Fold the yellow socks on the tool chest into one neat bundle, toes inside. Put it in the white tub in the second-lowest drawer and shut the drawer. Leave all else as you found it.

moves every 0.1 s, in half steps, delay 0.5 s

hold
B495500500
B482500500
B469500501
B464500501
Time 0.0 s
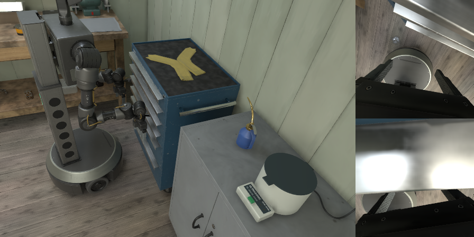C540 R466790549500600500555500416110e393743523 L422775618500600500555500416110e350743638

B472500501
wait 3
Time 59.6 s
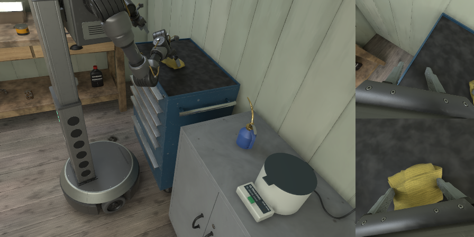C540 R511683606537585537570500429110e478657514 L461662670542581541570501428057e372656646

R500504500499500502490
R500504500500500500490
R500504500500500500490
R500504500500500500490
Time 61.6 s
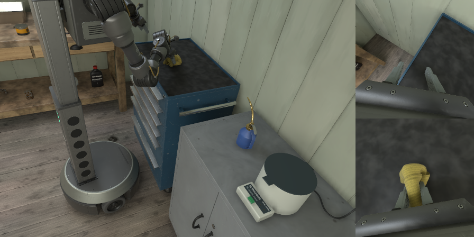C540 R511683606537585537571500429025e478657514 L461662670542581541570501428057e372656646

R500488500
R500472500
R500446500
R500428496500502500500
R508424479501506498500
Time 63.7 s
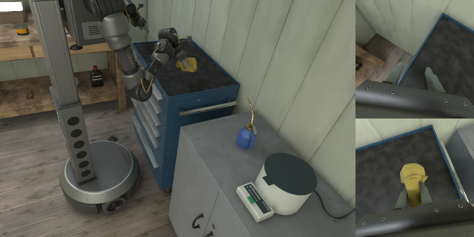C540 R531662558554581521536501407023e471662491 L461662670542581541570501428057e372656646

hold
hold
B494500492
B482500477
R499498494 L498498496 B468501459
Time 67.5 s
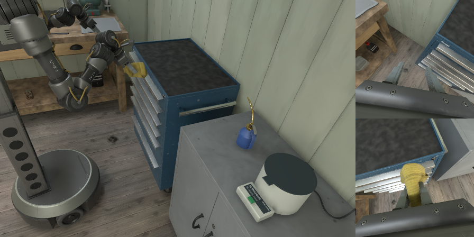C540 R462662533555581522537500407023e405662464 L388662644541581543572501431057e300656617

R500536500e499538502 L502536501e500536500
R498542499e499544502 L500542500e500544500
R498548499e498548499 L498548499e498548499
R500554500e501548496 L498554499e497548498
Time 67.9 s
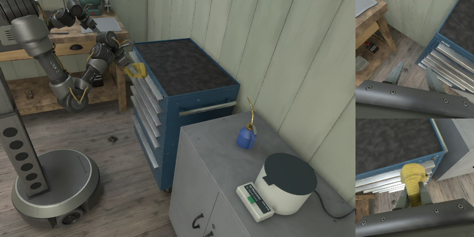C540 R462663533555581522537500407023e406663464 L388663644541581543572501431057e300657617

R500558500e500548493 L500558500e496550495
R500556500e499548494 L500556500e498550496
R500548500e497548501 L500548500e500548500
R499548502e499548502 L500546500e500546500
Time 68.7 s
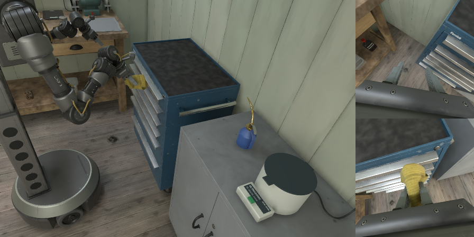C540 R463681533555581522537500407023e406679463 L388681644540581543572501431057e299673616

R500546500e500546500 L500544500e500546500
R500544500e499546502 L500544500e502546501
R498548499e498546499 L500548500e500546500
R498546499e497546501 L500546500e500546500
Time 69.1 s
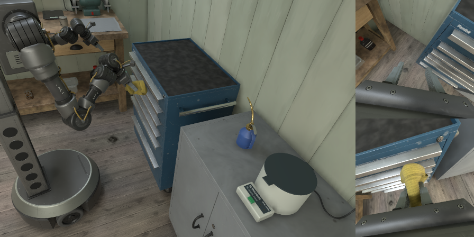C540 R463690533555581522537500407023e406688463 L388690644540581543572501431057e299682616

R500546500e499546502 L500546500e500546500
R499544502e499546504 L500544500e502546501
R499544502e499546504 L500544500e502546501
R500546500e500546500 L500546500e500546500
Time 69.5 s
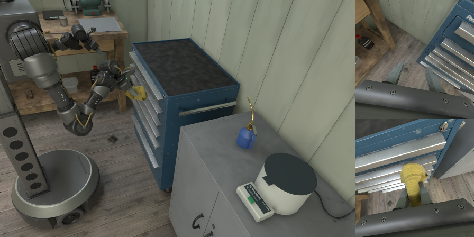C540 R463699533555581522537500407023e406697463 L388699644540581543572501431057e299691616

R500546500e500546500 L500546500e500546500
R500546500e499546502 L500546500e500546500
R500544500e498546503 L500544500e502544501
R500546500e498546499 L500546500e500546500
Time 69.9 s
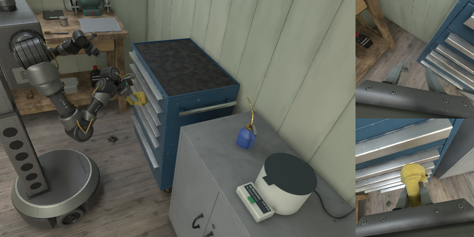C540 R463708533555581522537500407023e406706463 L388708644540581543572501431057e299700616

R498546499e500546500 L500546500e500546500
R498548499e500546500 L500546500e498546499
R500544500e499546502 L500544500e500546500
R500546500e499546502 L500546500e500546500
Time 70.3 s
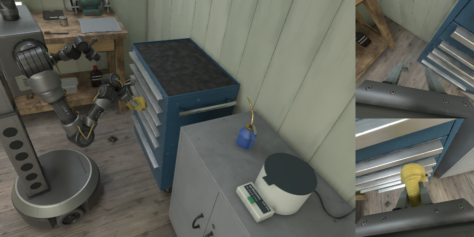C540 R463717533555581522537500407023e406715463 L388717644540581543572501431057e299709616

R500544500e499546502 L500546500e500546500
R500546500e499546502 L500546500e500546500
R500546500e499546502 L498544499e500546500
R500544500e498546503 L498544499e500546500
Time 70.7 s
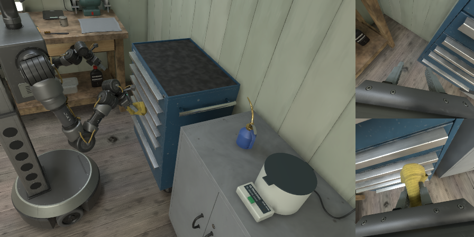C540 R462726533555581522537500407023e406724463 L388726644540581543572501431057e299718616

R499544502e499546502 L500544500e500546500
R499544502e499546502 L500544500e502544501
R500546500e500546500 L500546500e500546500
R500548500e498548499 L500548500e500546500
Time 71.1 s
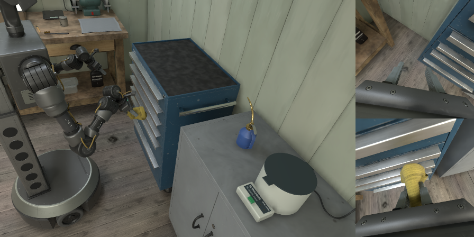C540 R463736533555581522537500407023e406735463 L388736644540581543572501431057e299729616

R500546500e499546502 L500546500e500546500
R500542500e498546503 L500542500e502544501
R500538500e498546506 L500538500e502544504
R500532500e498546511 L500532500e506542506
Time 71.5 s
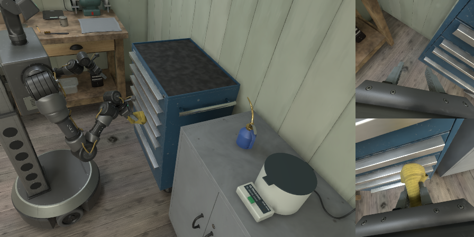C540 R463744534555581522537500407023e406741463 L388743644540581543572501431057e299736616

R500526500e500536507 L500526500e504534505
R500518500e499522504 L500518500e502522501
R498510499e500510500 L500510500e500510500
Re498504499
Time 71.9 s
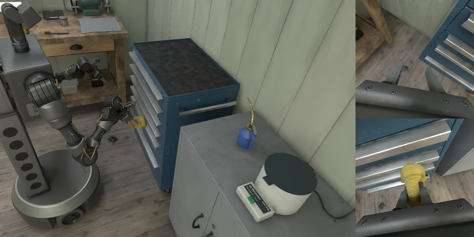C540 R463753533555581522537500407023e406750463 L388752644540581543572501431057e299745616

hold
hold
hold
L502502501502502501500
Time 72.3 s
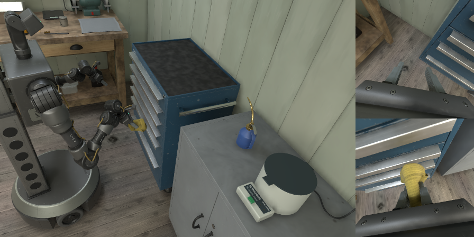C540 R463758533555581522537500407023e406758464 L388758644540581543572501431057e300752617

L509506504504506501500
L520510509510510500500
L530516513516516498500
L539522517521522497500
L550526519527528499500
L556530521533532501500e506506485
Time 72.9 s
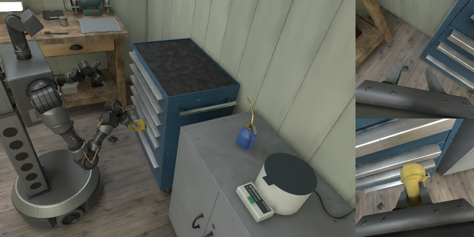C540 R462758533555581522537500407023e405758464 L388758644541581543571501430057e300752617

L561534520540536501500e505506486
L565538518545540501500e506510477
L565540510551542503500e507512471
L566542506557544502500e509512470
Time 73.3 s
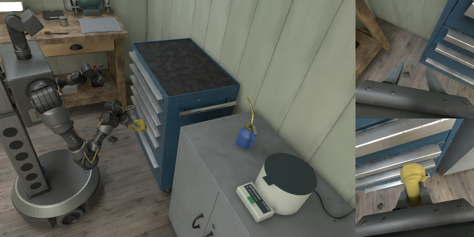C540 R462758533555581522537500407023e405758464 L395762647547575546563509423057e301753615

L562544498561542503500e507512468
L557544488563542504500e508512467
L551542479564540505500e509510465
L545540470564540505500e508510467
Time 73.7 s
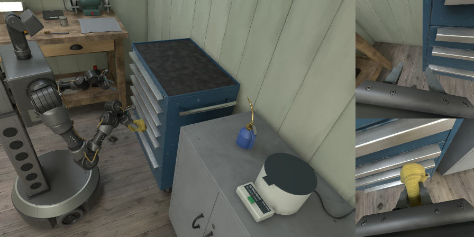C540 R462758533555581522537500407023e405758464 L407768650558563552542532415057e302755611

L537538463565536503500e508510467
L529536457562532501500e507510468
L522532452559528501500e507508471
L515526452553524500500e508506474
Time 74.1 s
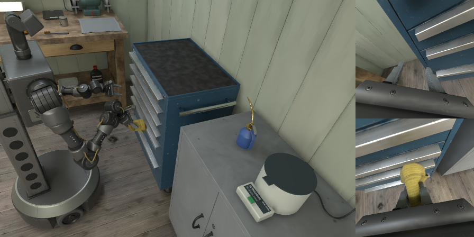C540 R463758533555581522537500407023e405758464 L419777650571543555518565426057e304757605

L511524452549520499500e507506476
L506520456542518499500e505504479
L502516461536514497500e504504483
L500510468528510497500e503502488
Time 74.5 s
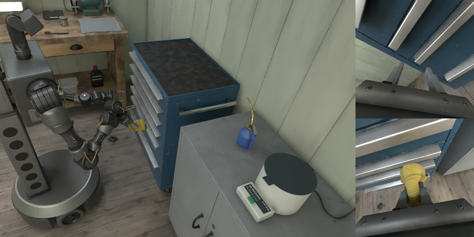C540 R463758533555581522537500407023e405758464 L426784643583521551503591458057e306759599

L498508477518506498500e502502489
L499504487510504500500
hold
hold
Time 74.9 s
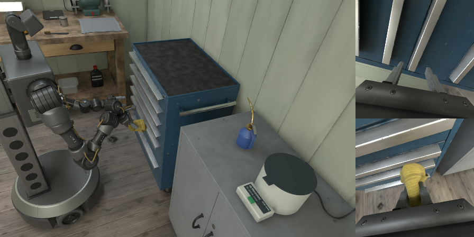C540 R463758533555581522537500407023e405758464 L428788634590506544499599488057e307760594

L502500501
L514500507
L533502515
L557502526
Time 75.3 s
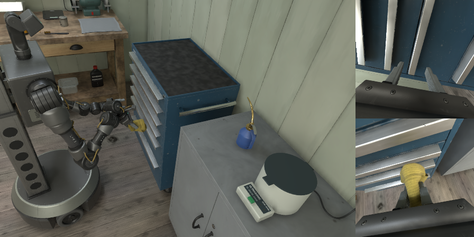C540 R463758533555581522537500407023e405758464 L427790629592500540500600500057e308761592

L571504531
L567502529
L552502523
L539500517
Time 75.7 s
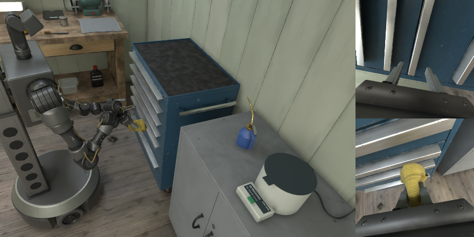C540 R462758533555581522537500407023e405758464 L429790630592500540500600500057e309761592

L532500514
L520502509
hold
L500500500
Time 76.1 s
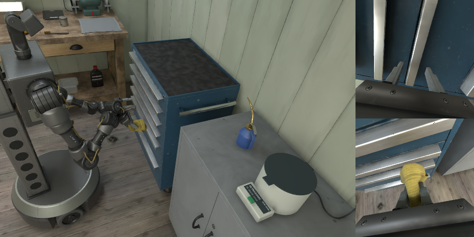C540 R463759533555581522537500407023e405758464 L441791636592500540500600500057e322758595

L498498499500500500460
L500500500500500500460
L500500500500500500460
hold
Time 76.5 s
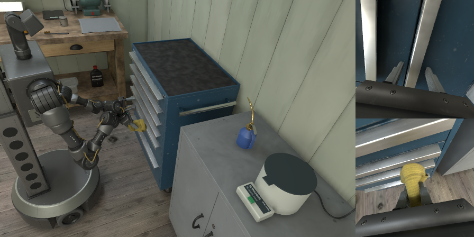C540 R463758533555581522537500407023e405758464 L447791638592500540500600500057e331756596

hold
L500500500500500500460
L500500500500500500469
hold
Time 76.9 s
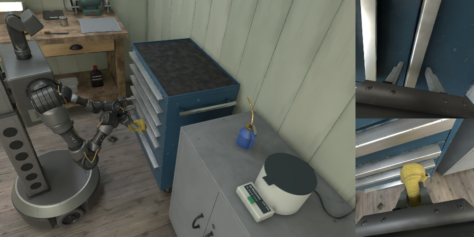C540 R463758533555581522537500407023e405758464 L447791638592500540500600500057e331756596

hold
hold
hold
hold
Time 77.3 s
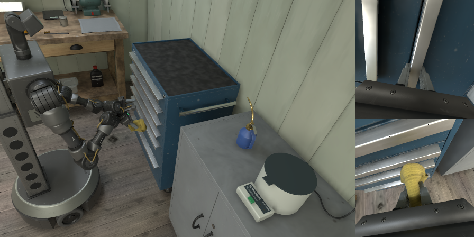C540 R462758533555581522537500407023e405758464 L447790638592500540500600500024e331756596

L494504498
L485504494
L473504489
R499498502 L462504484
L445504475
L424504466
L409502460
L401502457
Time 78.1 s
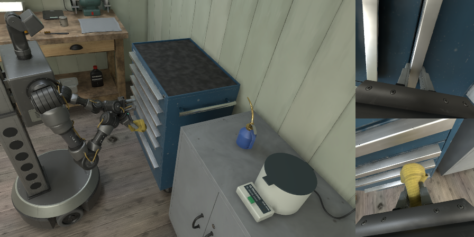C540 R463759533555581522537500407023e405758464 L446790638592500540500600500024e330756596

L395502455
L392502453
L392502453
L393502454
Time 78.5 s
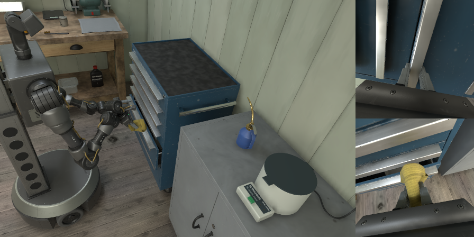C540 R463758534555581522537500407023e406758464 L436790634592500540500600500024e320759594

L393502454
L392502453
L392502453
L393502454
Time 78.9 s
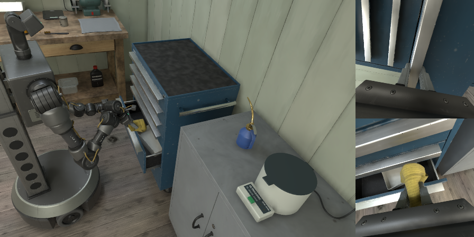C540 R463758533555581522537500407023e406758464 L417790625592500540500600500024e300761590

L395502456
L398502455
L410502461
L434502472
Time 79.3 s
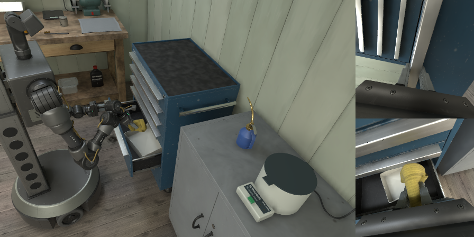C540 R463758533555581522537500407023e406758464 L397790616592500540500600500024e280759585

L461502483
hold
hold
hold
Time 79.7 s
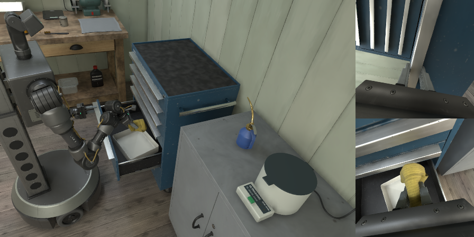C540 R463758533555581522537500407023e406758464 L378790608592500540500600500024e264753581

R492508512498496503500
R485520526496492507500
R474540550494484513500
R466554569490478518500
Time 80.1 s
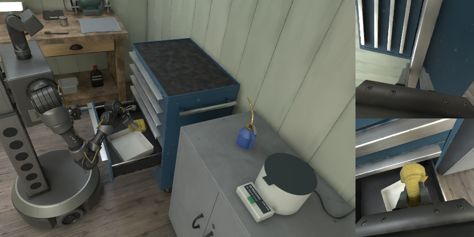C540 R463758533555581522537500407023e406758464 L371790605592500540500600500024e257750578

R458566580488474521500
R456572579488474521500
R460582570489476519500
R468592558490480518500
R478602540493486514500
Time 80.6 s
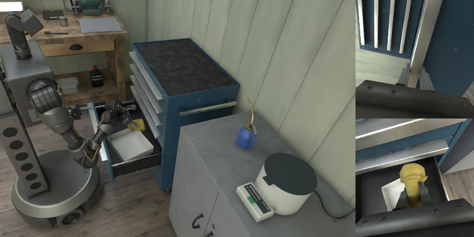C540 R460762538550584522541499409023e404758468 L371790605592500540500600500024e257750578

R486608524494492513500
R494614508494496508500
R499614502494498508500
R499606497496500507500
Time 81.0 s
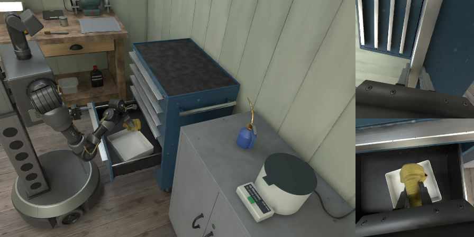C540 R452776553534591522556499417023e399759480 L371790605592500540500600500024e257750578

R498594499497500505500
R501576498498498503500
R503560499
R500552500
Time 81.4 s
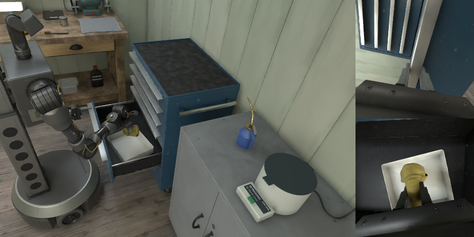C540 R449797559525595519561500421023e399758482 L371790605592500540500600500024e257750578

R498548499
R500544500
R500536500500500500540
R499522502500500500540
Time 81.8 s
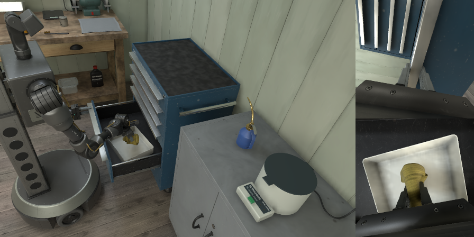C540 R449816559522596516561499420023e402758481 L371790605592500540500600500024e257750578

R499508502500500500540
R500500500500500500532
hold
hold
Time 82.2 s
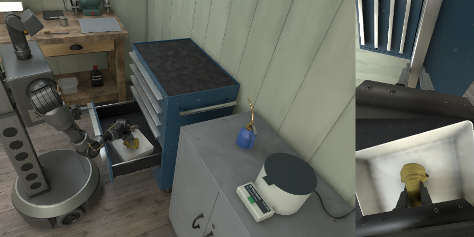C540 R449826559521597516561500421023e404757482 L371790605592500540500600500024e257750578

R500498500
R500488500
R500472500e503500492
R500448500
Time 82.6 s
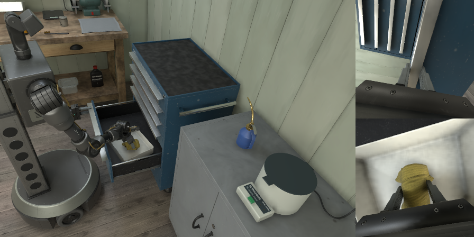C540 R449829559521597516561500420063e404757483 L371790605592500540500600500024e257750578

R500430500
R499436502
R499454502
R500478500
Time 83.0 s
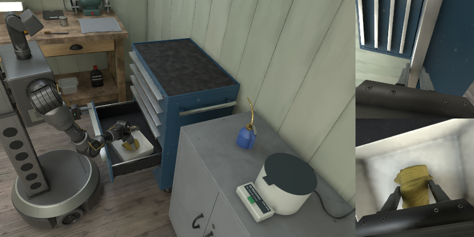C540 R449827559521597515561500420070e404757482 L371790605592500540500600500024e257750578

hold
hold
hold
R500504500502500501476
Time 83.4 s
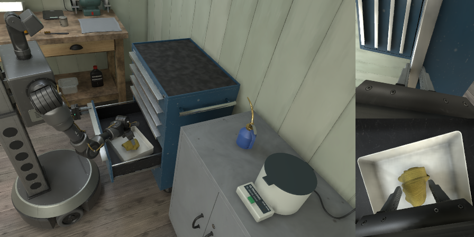C540 R449817559521596516561500420069e403757481 L371790605592500540500600500024e257750578

R500510500502500501460
R501518498500500500460
R501526498500500500460
R500540500500500500469
R499554502
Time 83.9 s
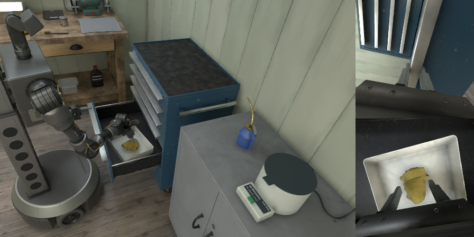C540 R449814559521597516561500420069e402758482 L371790605592500540500600500024e257750578

R500556500
R500546500
R500514500
R500480500501500498510
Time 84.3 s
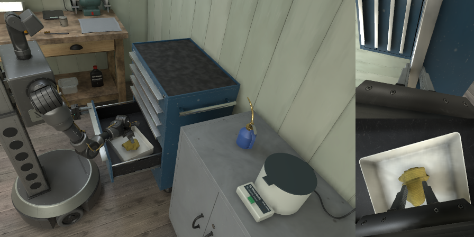C540 R449818559520597516560500420031e402757481 L371790605592500540500600500024e257750578

R498438499502498497500
R500406500503500495517
R500384500504500493500
R500378500504500493508
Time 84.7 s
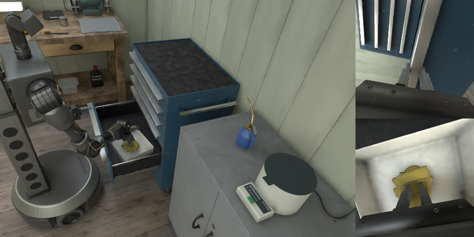C540 R449827559521597516560500420022e404757482 L371790605592500540500600500024e257750578

R501376496506500492500
R502378489506500492508
R507384471507502490500
R514390454508502488506
